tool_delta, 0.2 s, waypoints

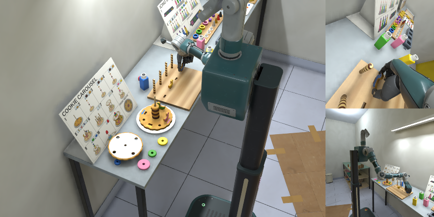R 72 1486 1765, -9 98 -20, 42 22 88, 29, tips 15 17 125, 15 77 126, 6 43 74, -10 40 66, -22 39 60. Base. Camera 1530, -2 72 70, 100 2 0

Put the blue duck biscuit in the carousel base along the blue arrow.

R500500500500500500483t500506499i500495500m500500499r500500499l500499500
